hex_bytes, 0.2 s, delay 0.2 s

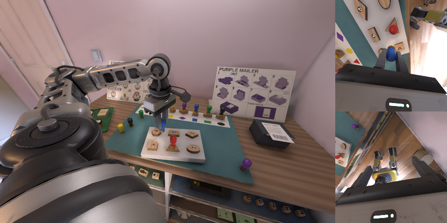R 303 44 -42, 0 100 0, 64 0 -77, 110. L -22 284 326, 1 100 1, -63 1 -78, 25. Base. Head 50 35. Camera 439, 0 57 82, 100 0 0

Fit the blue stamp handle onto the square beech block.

8008008008008008000007CC8428E27F17EF756FF1800800800800800
